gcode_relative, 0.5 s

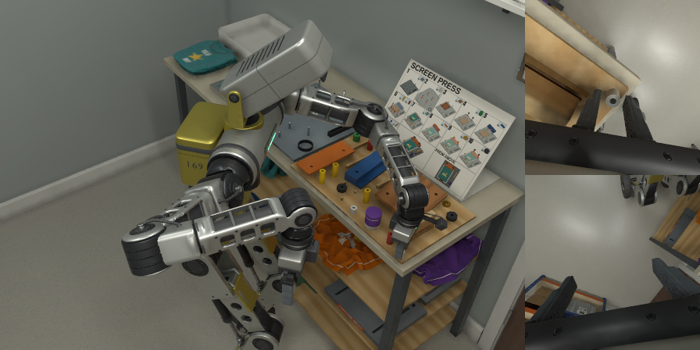R 265 -365 1090, 0 0 -100, 0 100 0, 110. L 492 8 835, 0 0 -100, -26 -97 0, 32. Base. Camera 414 -1105 2051, -21 72 -66, 96 28 -1

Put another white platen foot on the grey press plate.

T2 G91 G1 X0.1 Y-0.1 Z-5.5 A-0.5 B0.0 C0.0 S12.3
